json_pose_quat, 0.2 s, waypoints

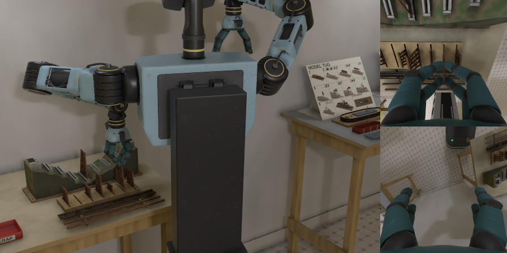R 508 -258 492, 0 0 -100, 0 100 0, 112, tips 19 -66 131, 19 66 131, -19 66 131, -19 -66 131. L 403 195 128, 0 0 -100, 33 -94 0, 0, tips 19 8 130, 19 -7 130, -19 -7 131, -19 8 131. Base. Camera -1327 329 881, 92 -21 -34, -23 -97 0
{"right": {"position": [0.508, -0.258, 0.492], "rotation": [0.001, 0.000, -1.000, 0.000], "gripper": 0.112, "thumb": [0.019, -0.066, 0.131], "index": [0.019, 0.066, 0.131], "middle": [-0.019, 0.066, 0.131], "ring": [-0.019, -0.066, 0.131]}, "left": {"position": [0.403, 0.195, 0.128], "rotation": [0.002, 0.986, 0.168, 0.001], "gripper": 0.000, "thumb": [0.019, 0.008, 0.130], "index": [0.019, -0.007, 0.130], "middle": [-0.019, -0.007, 0.131], "ring": [-0.019, 0.008, 0.131]}, "base": [0.000, 0.000, 0.000]}

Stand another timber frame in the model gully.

{"right": {"position": [0.508, -0.257, 0.492]}, "left": {"position": [0.423, 0.231, 0.206], "rotation": [0.001, 0.986, 0.167, -0.001], "thumb": [0.019, -0.002, 0.126], "index": [0.019, 0.006, 0.124], "middle": [-0.019, 0.010, 0.123], "ring": [-0.019, -0.008, 0.123]}}
